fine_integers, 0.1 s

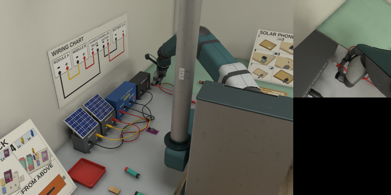R 536 508 35, -42 27 -87, 90 -3 -44, 0, tips 18 34 106, 19 53 109, 6 44 63. Base. Camera -674 3 811, 76 35 -54, 41 -91 0
53590,50754,3506,-19483,-17687,1844,0,1813,3444,10637,1915,5277,10853,640,4446,6254,0,0,0

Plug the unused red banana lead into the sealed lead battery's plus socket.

53565,51306,3585,-19411,-17775,1876,17,2009,5039,9648,2262,3572,9590,640,4449,6246,15,0,0
